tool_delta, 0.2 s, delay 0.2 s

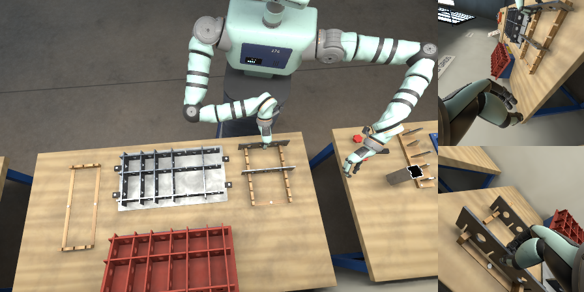R 205 1007 402, 0 100 0, 9 0 -100, 1, tips 13 32 104, 17 45 105, 4 46 105. L 502 891 237, 11 82 -56, 94 10 33, 17, tips 12 -24 105, 18 -54 106, 3 -54 105. Base. Camera 1069, 0 93 36, 100 0 0

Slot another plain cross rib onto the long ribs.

R500500493500500500499t502513496i499491497m500497498 L500500500500500500501t500500500i500499500m500500500 B500500500
